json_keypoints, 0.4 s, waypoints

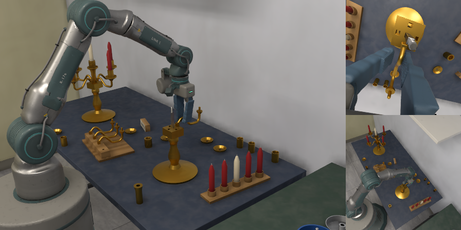R 592 -43 218, -1 0 -100, 3 100 0, 21. Base. Camera -338 -1149 841, 58 72 -39, 77 -64 -5
{"arm": {"points": [593.2, -43.4, 337.6, 591.5, -63.6, 217.5, 592.8, -22.3, 217.6]}, "base": [0.0, 0.0, 0.000]}

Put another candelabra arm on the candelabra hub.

{"arm": {"points": [588.5, -31.3, 385.4, 588.8, -52.5, 265.5, 586.5, -11.3, 265.3]}, "base": [0.0, -0.2, 0.000]}
